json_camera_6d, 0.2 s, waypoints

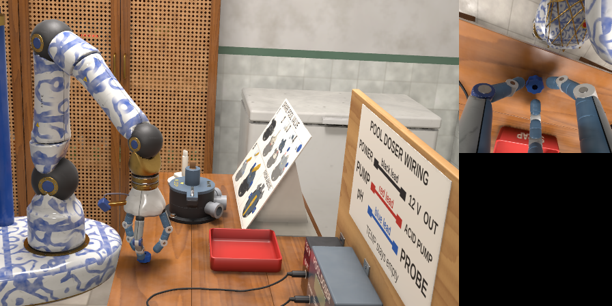R -191 213 1404, -5 95 30, 14 -30 95, 39, tips 0 -27 146, 24 13 147, -24 14 147. Camera 1507, 6 -95 -30
{"arm": {"position": [-0.191, 0.213, 1.404], "rotation": [-0.989, -0.089, 0.116, 0.137, -0.296, 0.945], "gripper": 0.039, "thumb": [0.000, -0.027, 0.146], "index": [0.024, 0.013, 0.147], "middle": [-0.024, 0.014, 0.147]}}

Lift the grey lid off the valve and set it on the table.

{"arm": {"position": [-0.183, 0.176, 1.414], "rotation": [-0.993, -0.083, 0.085, 0.107, -0.302, 0.947], "gripper": 0.052, "thumb": [0.000, -0.034, 0.146], "index": [0.030, 0.017, 0.147], "middle": [-0.030, 0.017, 0.147]}}
